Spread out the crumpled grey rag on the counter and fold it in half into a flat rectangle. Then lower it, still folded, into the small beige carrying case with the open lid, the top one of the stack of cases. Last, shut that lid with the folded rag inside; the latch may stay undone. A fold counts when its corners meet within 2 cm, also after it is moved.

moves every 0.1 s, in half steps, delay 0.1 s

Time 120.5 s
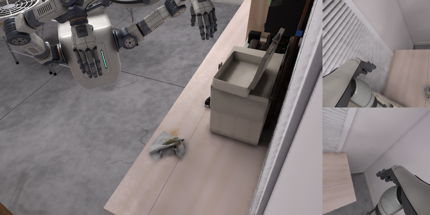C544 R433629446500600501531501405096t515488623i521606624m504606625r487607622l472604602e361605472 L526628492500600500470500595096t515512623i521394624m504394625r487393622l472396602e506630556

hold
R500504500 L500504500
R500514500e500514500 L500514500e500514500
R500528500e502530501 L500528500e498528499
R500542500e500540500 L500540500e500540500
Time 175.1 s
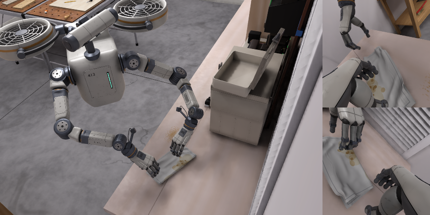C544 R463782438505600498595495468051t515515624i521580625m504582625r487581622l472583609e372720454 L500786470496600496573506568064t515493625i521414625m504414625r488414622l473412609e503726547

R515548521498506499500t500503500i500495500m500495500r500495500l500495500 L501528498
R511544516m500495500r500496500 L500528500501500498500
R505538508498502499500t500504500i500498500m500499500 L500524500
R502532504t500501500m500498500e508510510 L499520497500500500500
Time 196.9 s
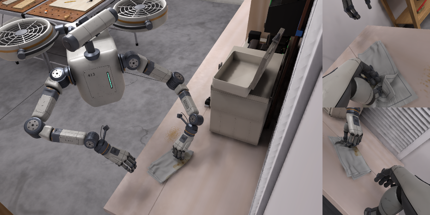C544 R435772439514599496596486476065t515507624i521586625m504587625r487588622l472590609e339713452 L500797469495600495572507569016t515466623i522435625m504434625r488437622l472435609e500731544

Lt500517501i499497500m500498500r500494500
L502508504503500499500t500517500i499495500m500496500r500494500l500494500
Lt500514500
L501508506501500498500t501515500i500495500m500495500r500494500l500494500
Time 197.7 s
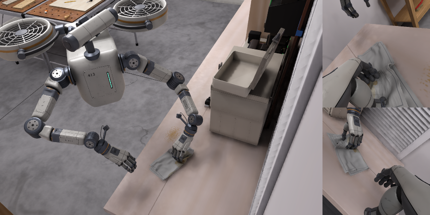C544 R435772439514599496596486476065t515507624i521586625m504587625r487588622l472590609e339713452 L501797469498600497573504569048t515488623i521426625m504425625r487424622l472422609e501730544

L501508506503500499500i500492500
L501508506t500511500i500489500m500494500r500495500l500496500
Lm500495500l500496500
Lt501511499i500490499m500492500r500494500l501497500
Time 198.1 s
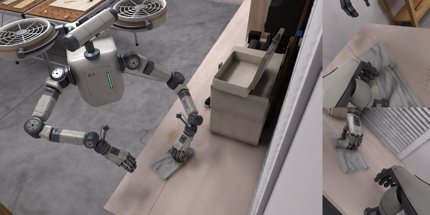C544 R435772439514599496596486476065t515507624i521586625m504587625r487588622l472590609e339713452 L501797469498600498573503569060t515493624i521416625m504420625r487418622l472416609e501730544

Lt501509500i500498500m500492501r500496500
Lt501506500i500502500m500493501l500499500
Lt500495501i500505501m500502500r500505500l500503500
Lt501481500i500509500m500508499
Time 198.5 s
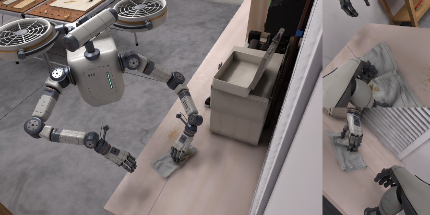C544 R435772439514599496596486476065t515507624i521586625m504587625r487588622l472590609e339713452 L501797469498600498573502569072t515499624i521413625m504412626r487414622l473414609e501730544

Lt501468497i500514499m500511498
Lt502465496i500514499m500510499r500502500l500501500
Lt502478496i500511498m500510499r500507500l500507500
Lt500494499i500507499m500510500r500512500l500512500
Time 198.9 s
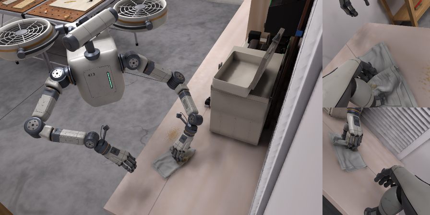C544 R435772439514599496596486476065t515507624i521586625m504587625r487588622l472590609e339713452 L501797470499600498573502569033t516473623i521426625m504423624r487419622l473417609e501730544

Lt499503501i500505500m500508500r500513500l500512500
Lt499506502i500502501m500505501r500509500l500509500
Lt499506502m500503501r500506500l500506500
Lt499505502r500504500l500504500
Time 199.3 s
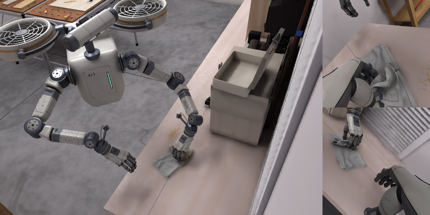C544 R435772439514599496596486476065t515507624i521586625m504587625r487588622l472590609e339713452 L501797469498600498573503569020t516468622i521432624m504433624r487433622l473431609e501730544

Lt500504501m500502500r500503500l500503500
Lt500504501m500502500r500503500l500503500
hold
hold
Lt500504501
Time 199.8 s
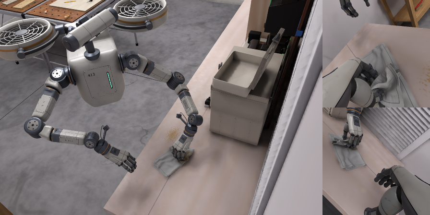C544 R435772439514599496596486476065t515507624i521586625m504587625r487588622l472590609e339713452 L501797469498600498573503569021t515470623i521433625m504435625r487439622l473437609e501730544

R504500500t500501500i500499500r500498500l500498500
R512502503t500506500i500497500m500498500 L502502504t500510501i500494501m500494501r500493501l499493501
R521506504t500505500i500495500m500495500r500496500l500497500 L502496504t500520502i500484502m500483502r500484501l498482501
R532508506t500504500r500495500l500496500 L501490503t500525501i500478501m500478501r500473500l499476499
R538508507t500504500i500497500m500499500r500493500l500494500 L500486500t500520500i500483499r500478499l499479498
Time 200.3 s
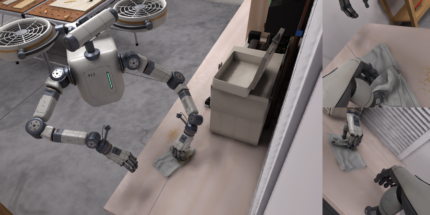C544 R439773439514599497596486475057t515511625i521583625m504583625r487584622l473586609e343714452 L501796470498600498573503569046t515484625i521421626m504424626r487427623l471424611e501730544

R541508509t501516498i500492499m500497499r500494500l500495500 L500484500t500510500m500488499r500485499l502488498
R543510510500498500500t500504500i500495500m500495500l500496500 L502482501r500494499
R553514514499486497500 L503480507498500503500l502498499
R562520518500474496500t500499500m500500501l500499500 L505480510494500506500l500498499
